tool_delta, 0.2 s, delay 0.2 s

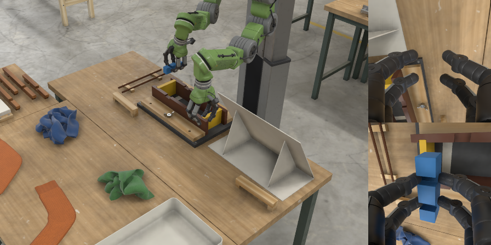R -43 1056 1843, -21 95 23, 62 31 -72, 20, tips 19 -17 145, 18 18 146, -18 18 146, -18 -17 146. L 75 1051 1430, 0 100 0, -85 0 -53, 30, tips 19 23 146, 18 -23 146, -18 -23 147, -18 23 146. Base. Camera 1273, 0 60 80, 100 -1 0

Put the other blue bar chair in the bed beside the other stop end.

R498503499500500500485t500507497i500487495m500487495r500512496 L504501502500500500500t500500500i500500500m500500500r500500500 B498485500
